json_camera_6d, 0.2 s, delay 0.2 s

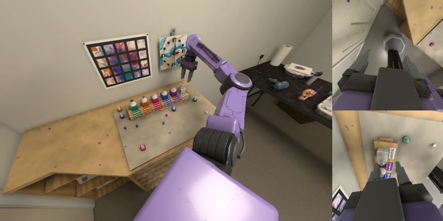R 135 -220 756, -6 71 71, 71 53 -47, 45. L -368 200 157, 0 66 75, 62 -59 52, 94. Base. Head -52 48. Camera 1479, 0 -66 -75
{"right": {"position": [0.135, -0.220, 0.756], "rotation": [0.705, -0.468, 0.533, 0.706, 0.532, -0.467], "gripper": 0.045}, "left": {"position": [-0.368, 0.200, 0.157], "rotation": [-0.788, -0.461, 0.408, 0.616, -0.590, 0.522], "gripper": 0.094}, "base": [0.000, 0.000, 0.000], "head": [-0.907, 0.846]}

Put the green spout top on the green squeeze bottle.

{"right": {"position": [0.196, -0.155, 0.778], "rotation": [-0.074, -0.569, 0.819, 0.997, -0.062, 0.047], "gripper": 0.045}, "left": {"position": [-0.368, 0.199, 0.157], "rotation": [-0.788, -0.461, 0.408, 0.616, -0.590, 0.523], "gripper": 0.094}, "base": [0.000, 0.000, 0.000], "head": [-0.907, 0.846]}
